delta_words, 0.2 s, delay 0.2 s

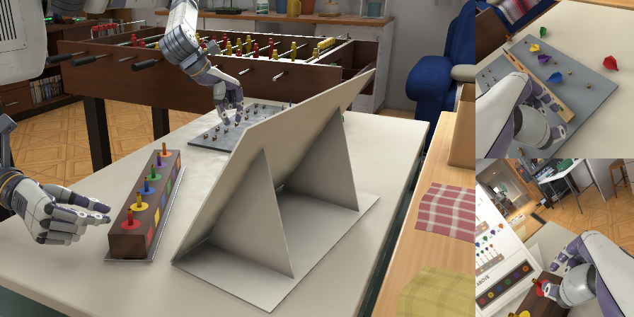R -220 367 631, 92 32 24, 26 -1 -97, 8, tips 15 30 124, 16 63 125, 6 43 74, -10 40 66, -22 39 60. L -16 356 1083, 17 96 -23, -75 -2 -66, 10, tips 15 -29 125, 15 -65 126, 7 -44 74, -10 -40 66, -21 -39 60. Base. Camera 448, 0 40 92, 100 0 0

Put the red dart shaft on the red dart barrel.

R right 11 down 1 away 9 tipaway 1 cw 4 tipright 2 close 1t500500500i500500500m500500500r500500500l500500500 L right 51 down 7 away 85 tipaway 4 ccw 17 tipleft 4 open 1t500501500i501500500m500500500r500500500l500500500
